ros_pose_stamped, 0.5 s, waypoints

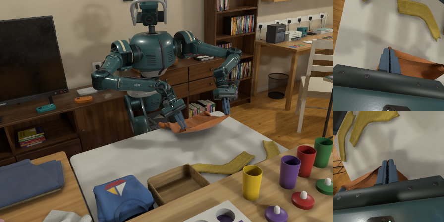R 593 -129 875, 53 22 -82, -27 -87 -41, 3. L 596 125 879, 55 -20 -81, 1 -97 24, 3. Base. Camera 1586 -708 1496, -81 40 -42, 47 88 -6
right_pose: {position: {x: 0.5930, y: -0.1294, z: 0.8748}, orientation: {x: -0.935, y: 0.191, z: -0.249, w: 0.166}}
right_gripper: {position: 0.0030}
left_pose: {position: {x: 0.5957, y: 0.1253, z: 0.8787}, orientation: {x: 0.951, y: 0.038, z: 0.283, w: 0.114}}
left_gripper: {position: 0.0026}
base: {forward: 0.0000, left: 0.0000, turn_left: 0.000}

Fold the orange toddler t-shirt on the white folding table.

right_pose: {position: {x: 0.6390, y: -0.1283, z: 0.8374}, orientation: {x: -0.924, y: 0.194, z: -0.281, w: 0.171}}
right_gripper: {position: 0.0046}
left_pose: {position: {x: 0.6419, y: 0.1261, z: 0.8410}, orientation: {x: 0.943, y: 0.039, z: 0.311, w: 0.114}}
left_gripper: {position: 0.0052}
base: {forward: 0.0001, left: -0.0001, turn_left: 0.000}
